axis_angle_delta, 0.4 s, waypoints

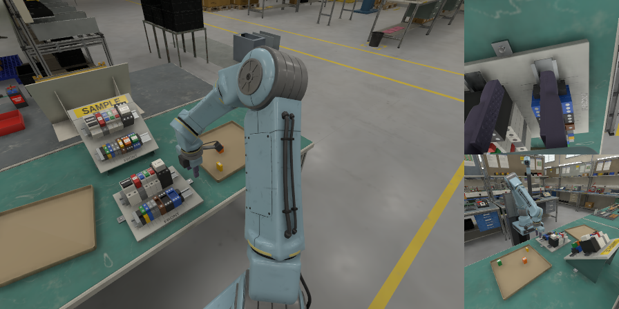R 504 -115 95, 0 -1 -100, -100 0 0, 37. Base. Camera 5 131 654, 58 -48 -66, -63 -77 0

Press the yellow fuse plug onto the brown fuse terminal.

position: 1.6 -11.6 -1.6; rotation: -0.08 0.99 0.10 0.1
base: 0.0 0.0 0.0
